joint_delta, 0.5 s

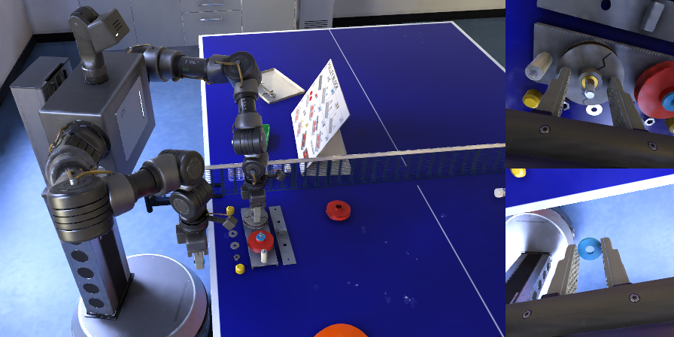R joints 133 57 -127 130 -76 17 -39, 400 -382 232, 0 0 -100, 27 -96 0, 27. L joints 98 -9 -121 83 -59 12 19, 497 -27 58, 0 0 -100, 27 -96 0, 44. Torso joints 694. Camera 642 -1153 1160, -10 77 -63, 99 12 -1

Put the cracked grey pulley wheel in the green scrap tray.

R500500500500500500500491 L499501500502501495501460
